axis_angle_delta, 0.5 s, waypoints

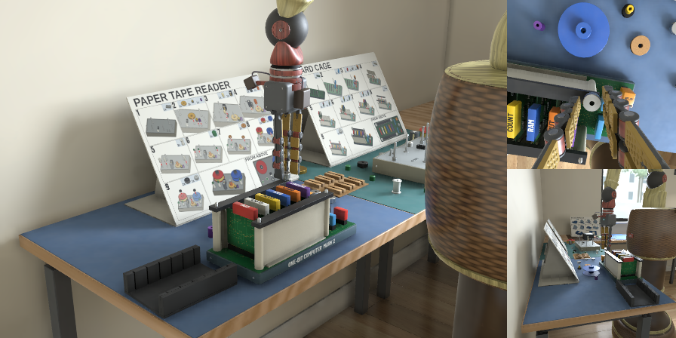R 458 150 147, 1 0 -100, 12 -99 0, 30. Base. Camera -224 1118 538, 59 -74 -32, -79 -62 -1

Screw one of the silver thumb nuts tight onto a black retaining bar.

position: 0.0 0.0 0.0; rotation: 0.04 0.26 -0.96 0.1; gripper: 0.0
base: 0.0 0.0 0.0
